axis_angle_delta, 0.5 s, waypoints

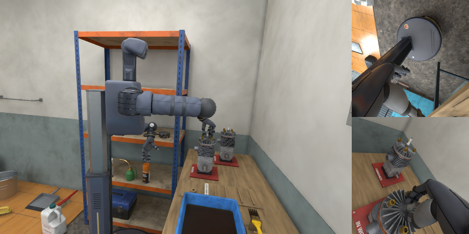R 562 99 276, 0 3 -100, 98 21 1, 14, tips 15 32 124, 24 60 124, 6 62 125, -10 43 56, -22 42 50. L 199 149 120, 26 -88 -40, 57 -20 80, 96, tips 15 12 123, 21 -106 124, 4 -106 125, -13 -107 122, -28 -104 102. Base. Camera 116 -969 602, 20 96 -18, 98 -19 5

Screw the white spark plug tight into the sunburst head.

right position: 0.2 0.0 0.0; rotation: 0.00 0.02 -1.00 59.1; gripper: 0.0; thumb: 0.1 1.4 -0.4; index: -0.1 -0.4 -0.1; middle: 0.0 -0.8 -0.3; ring: 0.0 0.0 0.0; little: 0.0 0.0 0.0
left position: 0.0 0.0 -0.1; rotation: -0.56 0.62 0.55 0.1
base: 0.0 0.0 0.0
